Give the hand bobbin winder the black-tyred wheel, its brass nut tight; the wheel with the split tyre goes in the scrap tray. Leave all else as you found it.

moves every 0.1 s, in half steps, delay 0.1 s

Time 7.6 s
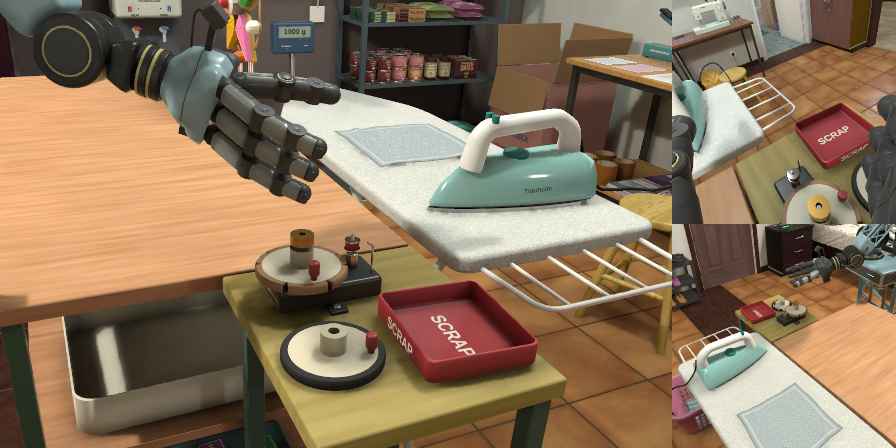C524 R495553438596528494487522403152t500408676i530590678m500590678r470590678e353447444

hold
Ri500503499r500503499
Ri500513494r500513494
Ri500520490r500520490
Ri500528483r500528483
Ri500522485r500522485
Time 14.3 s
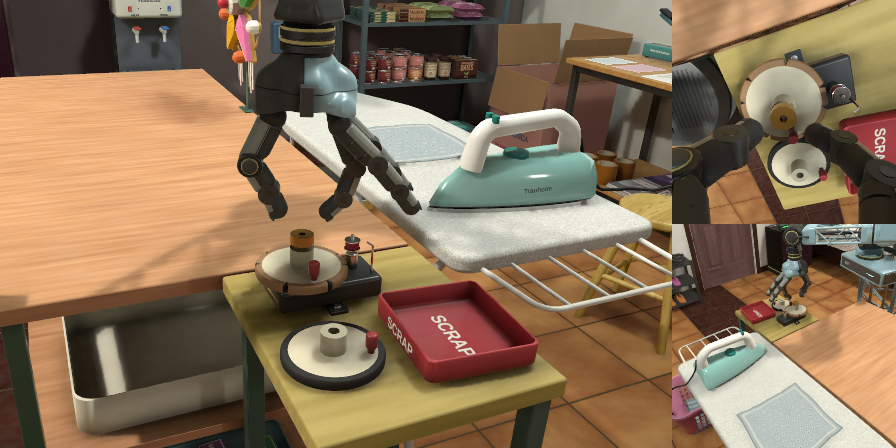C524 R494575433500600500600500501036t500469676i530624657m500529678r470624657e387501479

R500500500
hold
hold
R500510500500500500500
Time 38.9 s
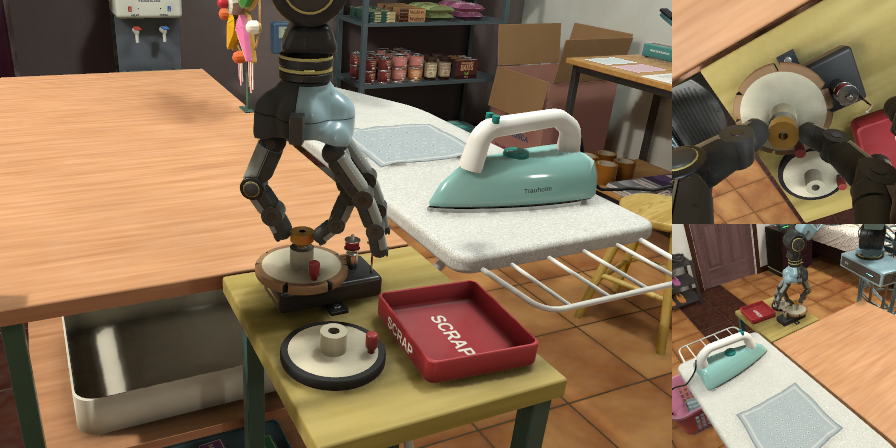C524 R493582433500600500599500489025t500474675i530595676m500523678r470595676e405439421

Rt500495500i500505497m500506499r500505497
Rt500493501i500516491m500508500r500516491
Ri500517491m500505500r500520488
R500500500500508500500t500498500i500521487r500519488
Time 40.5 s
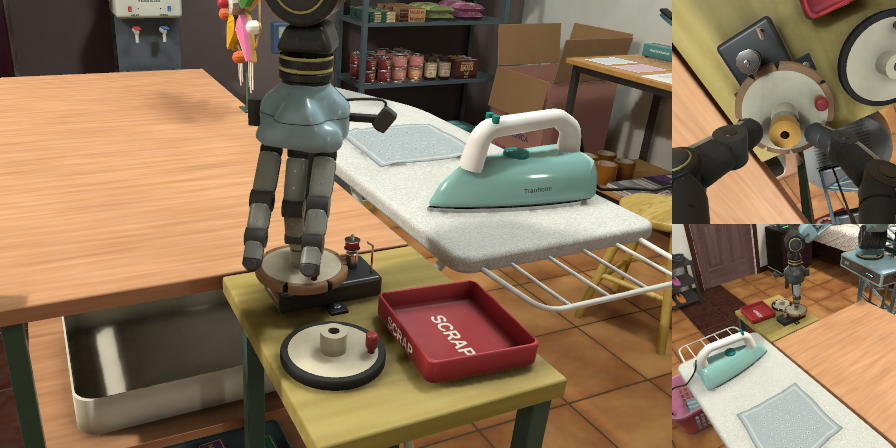C524 R493582433500600500468500405037t500469675i530625657m500529678r470624657e395453445

R500500498500598500500
R500500498500598500500
R500500500500596500500
R500500500500596500500e487550549
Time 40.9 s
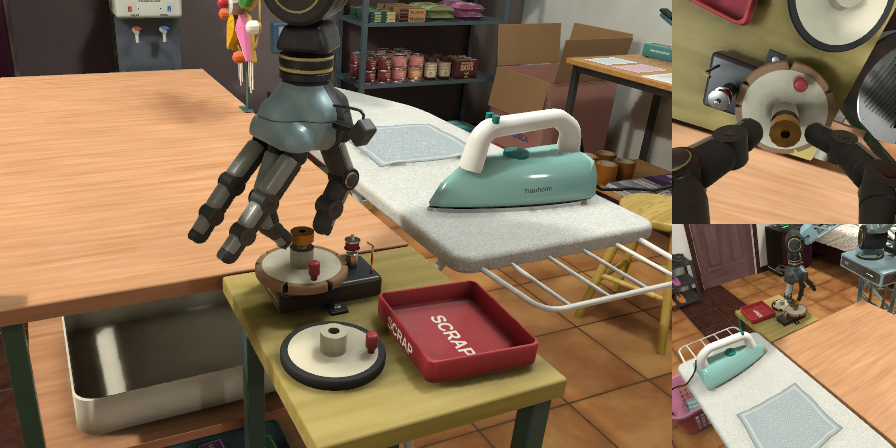C524 R493582433500600500419500442037t500469675i530625657m500529678r470624657e392459452

R500500498500596500500
R500500498500596500500
R500500500500594500500
R500500500500592500500
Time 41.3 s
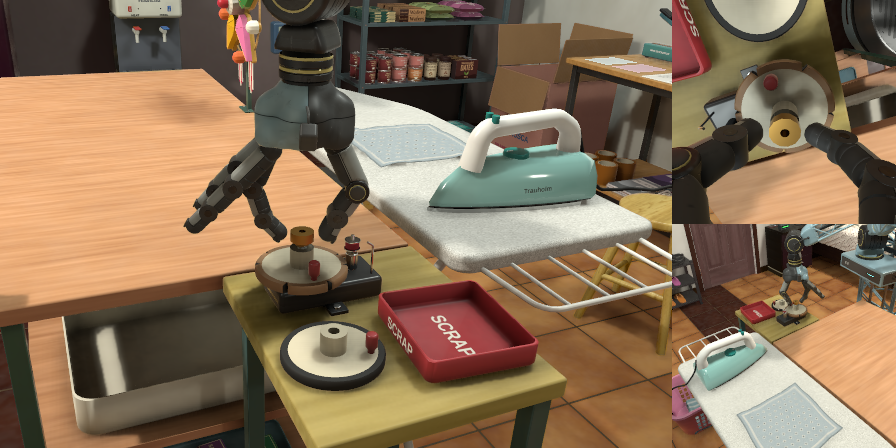C524 R493582433501600500401500515037t500469675i530625657m500529678r470624657e389471463

R500502500500592502500
R500500498500592502500
R500500498500592500500
R500500500500592500500e494550529
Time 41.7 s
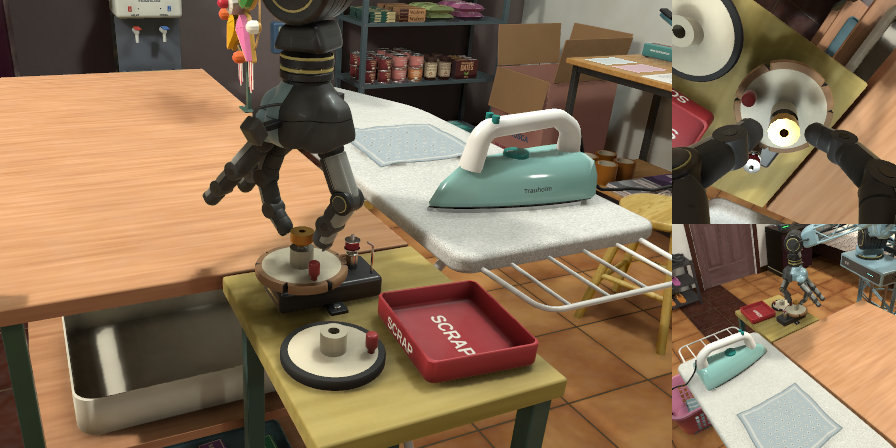C524 R493582433500600500425500566037t500469675i530625657m500529678r470624657e389478467

R500500500500592500500
R500500498498590500500
R500500498500588500500
R500500500500588500500
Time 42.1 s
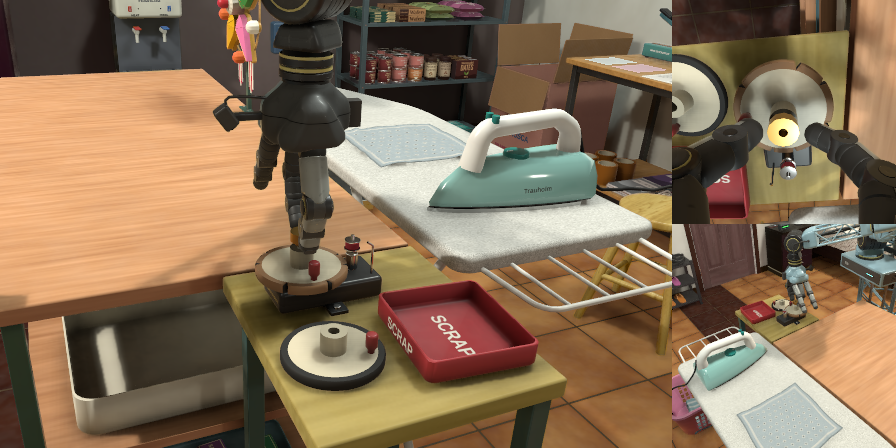C524 R493582433500600500481500598037t500469675i530625657m500529678r470624657e387488473

R500500498500590500500
R500500498500588500500
R500500498500588500500e504540517
R500500500500588500500
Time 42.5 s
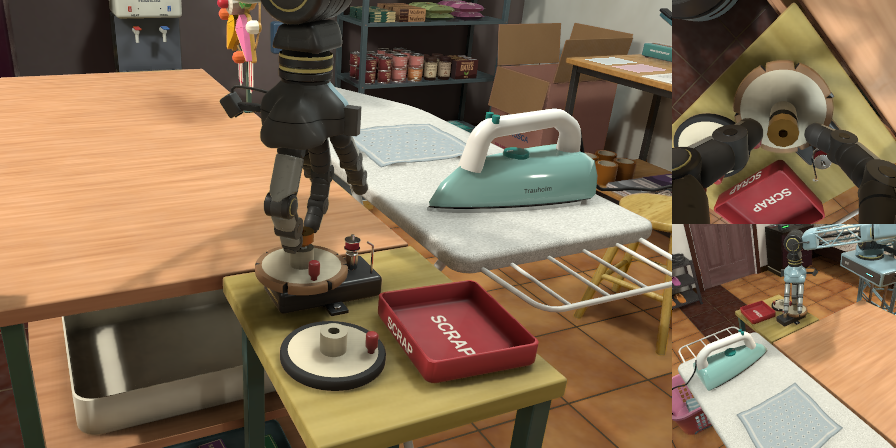C524 R494582433500600500550500587037t500469675i530625657m500529678r470624657e387497477

R500500502500588500500
R500500500500588500500
R500500498500588500500e507536509
R500500498500588500500t500501500m500498500
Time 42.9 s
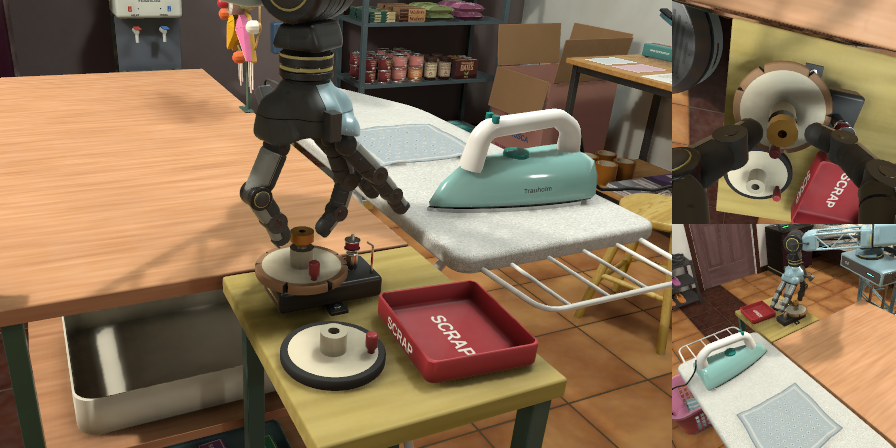C524 R494582433500600500592500540037t500469675i530625657m500529678r470624657e388504480

R498500500500586500500t500504500m500495500
R500500500502580500500
R500500500500558500500t500504500m500495500
R500500498500536500500t500504500m500495500e503520505
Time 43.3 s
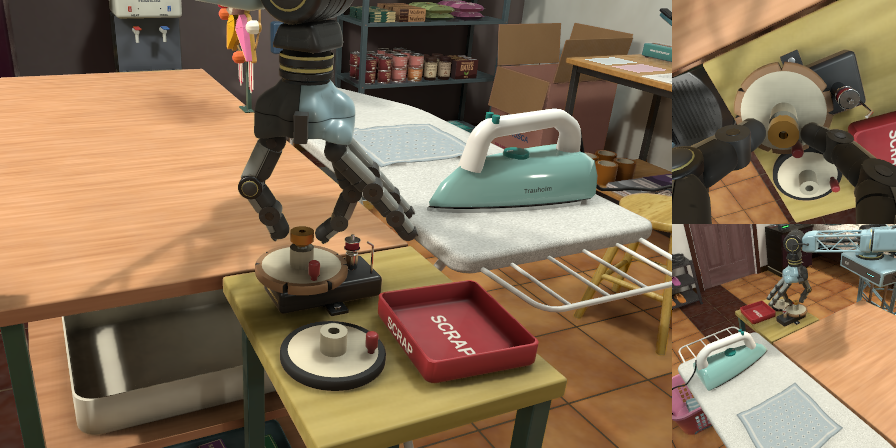C524 R494582433500600500600500490030t500472675i530625657m500525678r470624657e388509481

R498500500500516500500t500504500m500495500
Rt500504500m500495500
R500500498500494500500m500494498
R500500500500486500500t500511496i500497503m500481492r500495505
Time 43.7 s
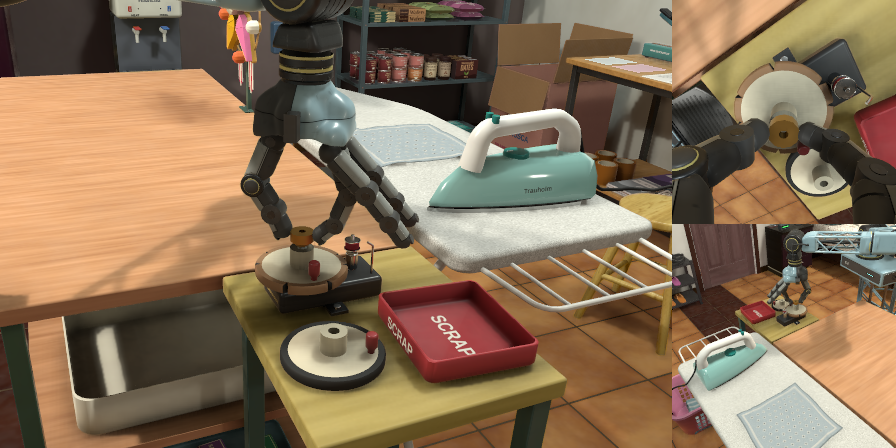C524 R493582433500600500598500480024t500475676i530625657m500522679r470624657e388511481

R500500500500470500500t500519492i500493506m500469485r500493506
R500500500500450500500t500522490i500491508m500465483r500493506
R500498500500430500500t500522491i500492506r500492506
R500498500500418500500i500492506r500492506
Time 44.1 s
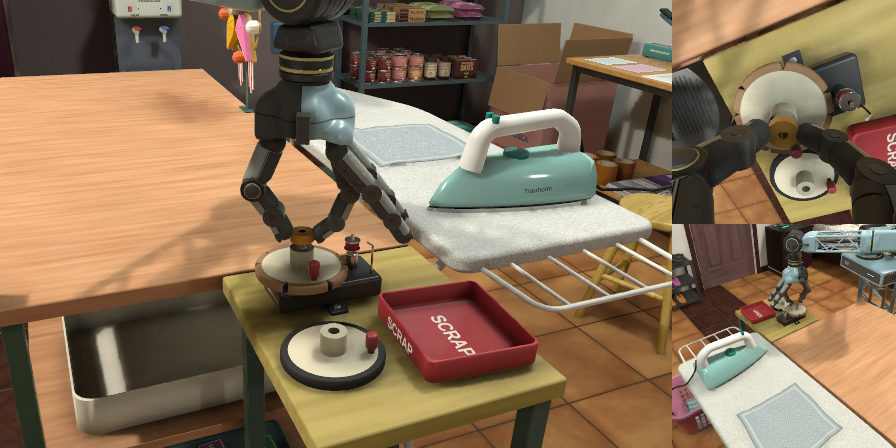C524 R493582433500600500600500506021t500476675i530618663m500520677r470618663e388509481

R500498498500414500500i500493505r500492506e500470490
R500498498502412500500r500492505
R500498500500412500500r500492505
R500498500500412500500
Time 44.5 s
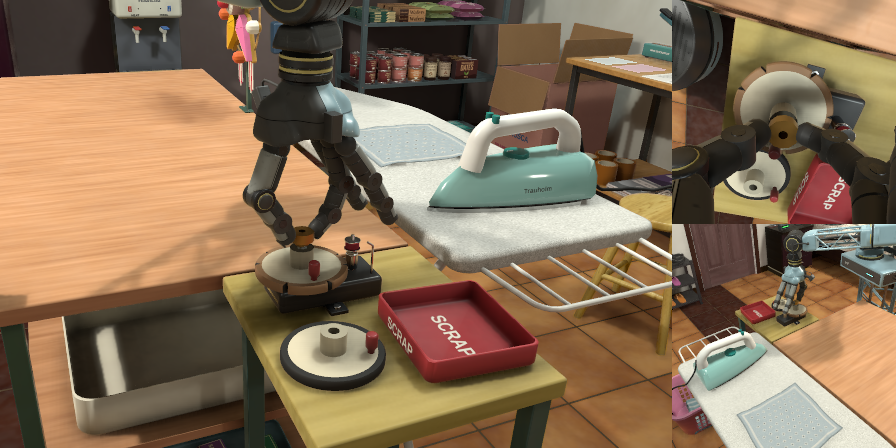C524 R493582433500600500578500563021t500476675i530606671m500520677r470608670e387503479

R500498500500412500500i500502499r500494504e500468488
R502498498500410500500
R502498500500410500500
R502498500500412500500r500500499
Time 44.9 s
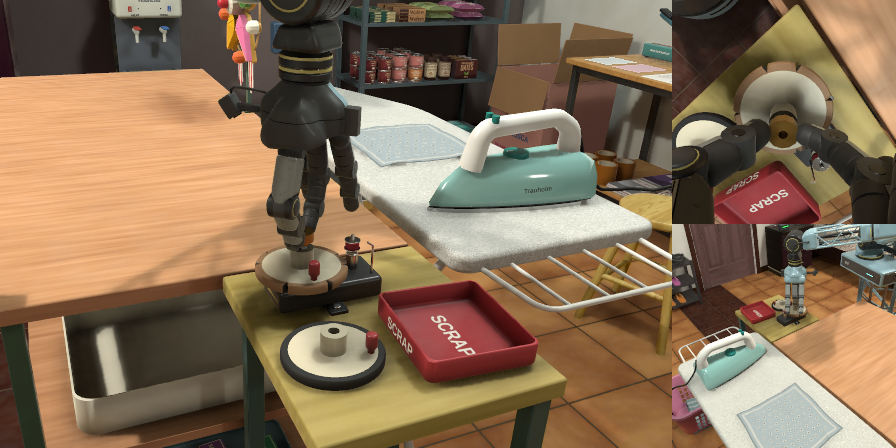C524 R493582433500600500525500597020t500476675i530607671m500520677r470602674e387495476

R502498500500412500500e502464484
R502498500500410500500r500500499
R502498500500408500500r500496502
R502498500500408500500r500494503
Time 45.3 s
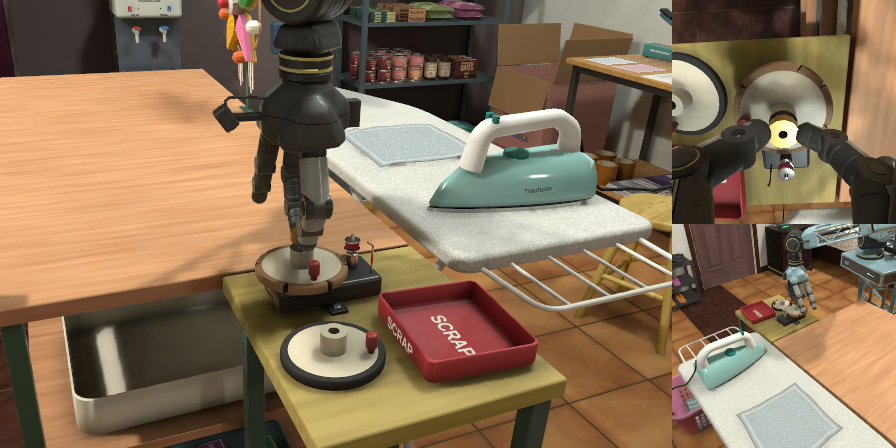C524 R493582433500600500462500593020t500476675i530608670m500520677r470601673e388487473

R502498500500408500500
R502498500500408500500e504460474
R502498500502408500500
R502498502502408500500
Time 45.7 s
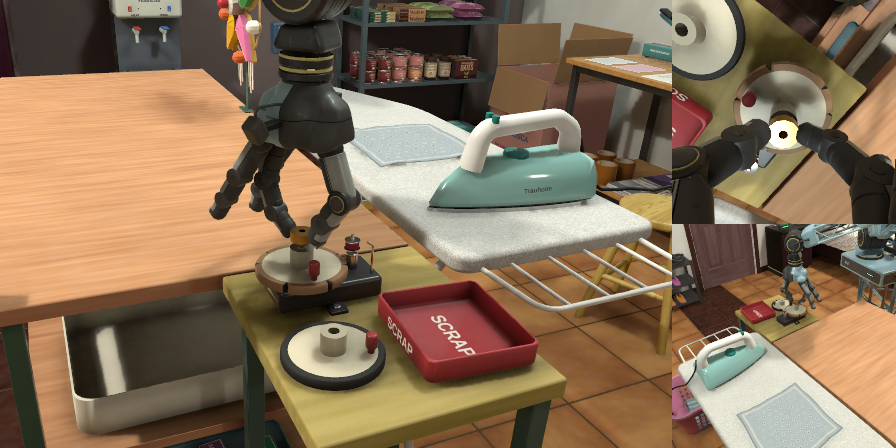C524 R493582433500600500414500550021t500476675i530608670m500520677r470596676e388478467

R502498502500406500500
R502498502500404498500e505458468
R502498502500404498500
R502500502502404500500
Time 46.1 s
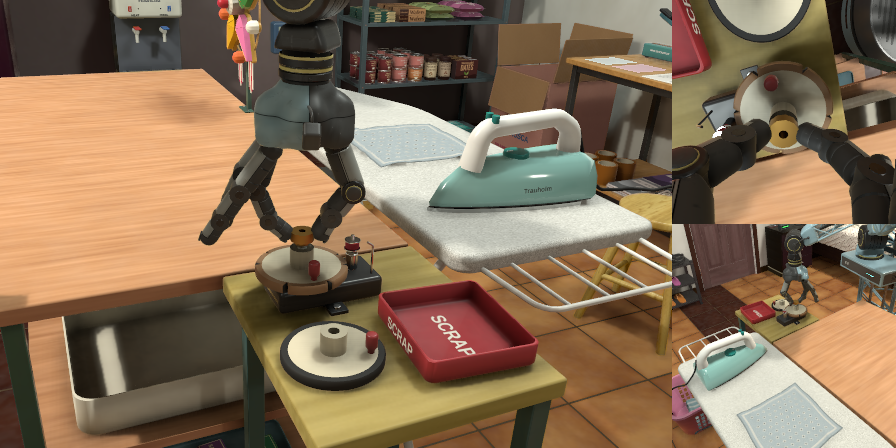C524 R493582433500600500401500485021t500476675i530608670m500520677r470596676e390469461

R502500502500404500500
R502498502500404500500
R500498502500404500500
R502500502502404500500
